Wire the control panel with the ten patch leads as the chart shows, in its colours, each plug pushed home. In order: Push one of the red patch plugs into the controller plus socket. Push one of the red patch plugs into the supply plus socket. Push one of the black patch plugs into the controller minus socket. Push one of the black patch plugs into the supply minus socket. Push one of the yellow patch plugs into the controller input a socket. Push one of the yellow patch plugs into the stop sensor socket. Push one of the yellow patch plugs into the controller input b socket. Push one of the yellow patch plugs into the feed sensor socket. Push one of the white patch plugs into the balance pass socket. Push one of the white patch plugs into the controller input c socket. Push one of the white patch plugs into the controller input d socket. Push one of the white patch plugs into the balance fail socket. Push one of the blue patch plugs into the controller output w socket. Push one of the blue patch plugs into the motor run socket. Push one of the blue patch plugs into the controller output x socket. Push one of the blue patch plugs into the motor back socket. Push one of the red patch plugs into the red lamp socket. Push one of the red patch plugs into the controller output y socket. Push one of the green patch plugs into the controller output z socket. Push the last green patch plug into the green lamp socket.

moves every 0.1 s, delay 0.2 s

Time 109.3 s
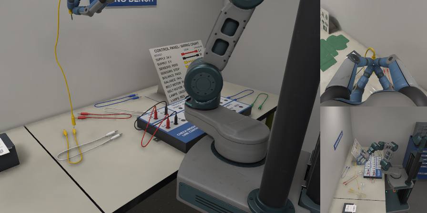C524 R437507448419557517550551570006t500485655i512500655m500510653r491500654e556494425

hold
hold
hold
hold
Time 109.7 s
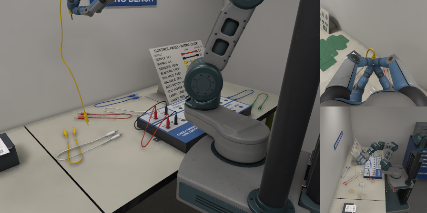C524 R437507448419557517550551570006t500485655i512500655m500510653r491500654e556494425

hold
hold
hold
hold
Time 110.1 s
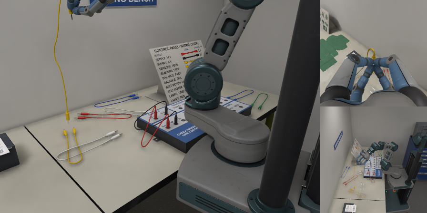C524 R437507448419557517550551570006t500485655i512500655m500510653r491500654e556494425

hold
hold
hold
hold
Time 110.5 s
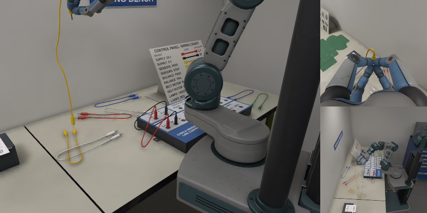C524 R437507448419557517550551570006t500485655i512500655m500510653r491500654e556494425

hold
hold
hold
hold
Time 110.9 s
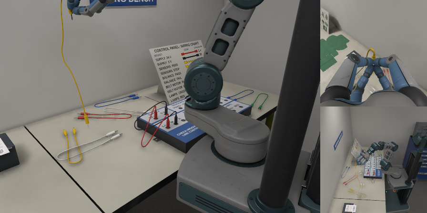C524 R437507448419557517550551570006t500485655i512500655m500510653r491500654e556494425

hold
hold
hold
hold
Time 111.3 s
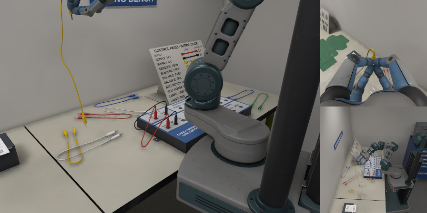C524 R437507448419557517550551570006t500485655i512500655m500510653r491500654e556494425

hold
hold
hold
hold
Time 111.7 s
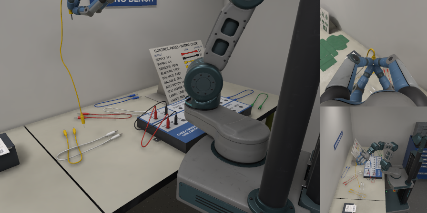C524 R437507448419557517550551570006t500485655i512500655m500510653r491500654e556494425

hold
hold
hold
hold
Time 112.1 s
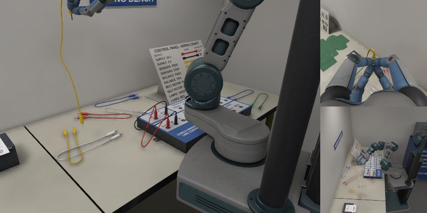C524 R437507448419557517550551570006t500485655i512500655m500510653r491500654e556494425

hold
hold
hold
hold
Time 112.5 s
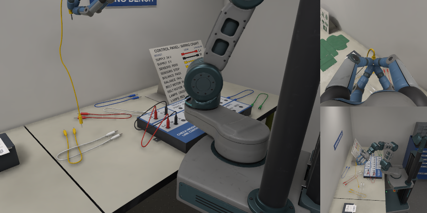C524 R437507448419557517550551570006t500485655i512500655m500510653r491500654e556494425

hold
hold
R503501509
R506503520
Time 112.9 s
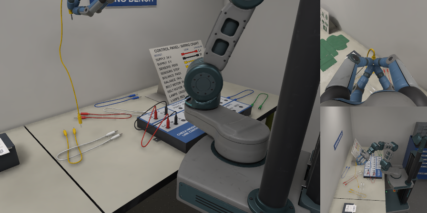C524 R437507448419557517550551570006t500485655i512500655m500510653r491500654e556494425

R509505531499498499500
R511506537499497499500t500511495i483500490m500487492r513500492
R512507540500496499500t500513493i479500487m500483489r517500489
R513509539500496500500t500516491i476500484m500479486r521500486
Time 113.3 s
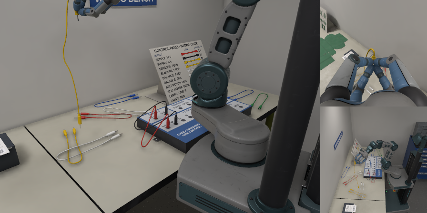C524 R440509460420558515550550571006t500485655i512500655m500510653r491500654e557492427

R514514536500496500500t500515491i477500485m500480487r520500487
R514521531500495499500t500516491i476500484m500479486r520500486
R514529521500495499500t500511494i483500490m500486492r513500492
R514535512499495499500t500512494i482500489m500485491r515500491
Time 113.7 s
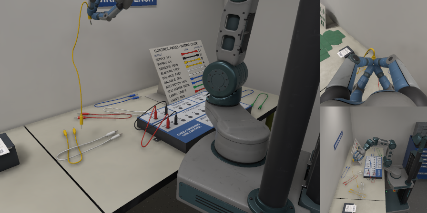C524 R446515475420559510546549574005t500485655i512500655m500509653r491500653e557490433

R518535505499495499500t500511494i484500490m500487492r513500492
R523532502500495499500
R529528499500495500500t500513493i480500487m500483489r517500489
R532525498500495500500t500516490i476500483m500479485r521500485
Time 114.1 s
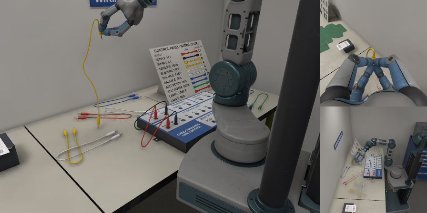C524 R454530478420560504541549577005t500485655i512500655m500510654r491500654e561490434

R534522498500494499500t500519488i472500480m500476482r524500482
R535520498500494499500t500521486i469500476m500472479r527500478
R536520497499494499500t500524484i466500472m500470475r530500475
R536520497499494499500m500470476
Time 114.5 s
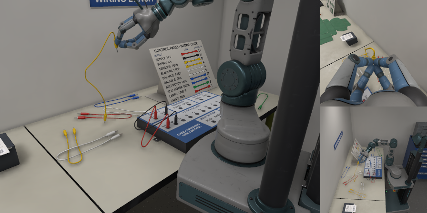C524 R468540477420560498534549580005t500485655i512500655m500509653r492500653e567490432

R535520497500494499500i466500473
R534521497500494499500e513500505
R534522497499494500500
R534523498499494500500
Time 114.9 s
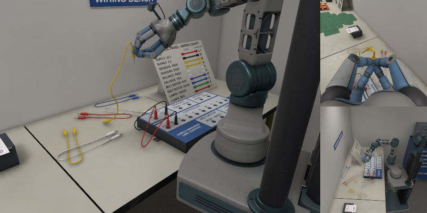C524 R484548476420560491528549583005t500485655i512500655m500509653r492500653e573490432

R532525498500494500500
R532526497500494500500
R531526497499495500500
R530527498499495500500
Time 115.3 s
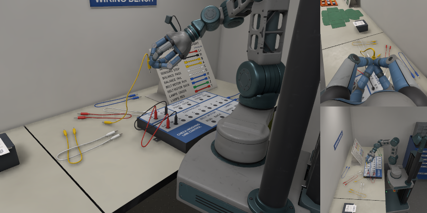C524 R498559474421559484520549585005t500485655i512500655m500509653r492500653e577491435

R530528498500495500500
R530528497500495500500
R530528497500495500500
R529529497500495500500
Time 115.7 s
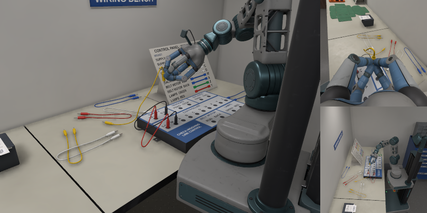C524 R511571473422558478513550586005t500485655i512500655m500509653r492500653e582492442

R528530498500496500500
R527532498499496500500
R521535498499496500500
R514536499500497500500
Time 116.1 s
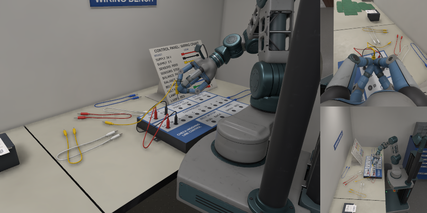C524 R523584472423557473507550586005t500485655i512500655m500509653r492500653e588497452

R507532499500498500500
R503525499500499499500
R501518500
R500513500
